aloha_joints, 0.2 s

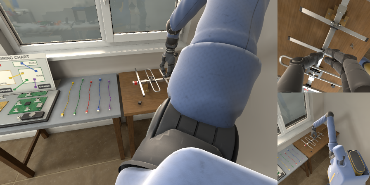R joints 4 132 -63 105 -25 28 -50, 296 -929 124, 5 -2 -100, -84 55 -5, 3, tips 0 -13 176, 15 12 177, -15 13 177. Torso joints 588. Base. Head -63 40. Camera 91 -85 653, 35 -68 -64, -89 -45 0
[0.078, 2.307, -1.103, 1.827, -0.429, 0.481, -0.881, 0.02, 0.000, -0.013, 0.176, 0.015, 0.012, 0.177, -0.015, 0.013, 0.177, 0.588, 0.000, 0.000, 0.000, -1.099, 0.694]

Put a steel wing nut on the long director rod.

[-0.010, 2.296, -1.040, 1.770, -0.491, 0.577, -0.894, 0.20, 0.000, -0.027, 0.177, 0.015, 0.026, 0.178, -0.015, 0.026, 0.178, 0.588, 0.000, 0.000, 0.000, -1.099, 0.694]
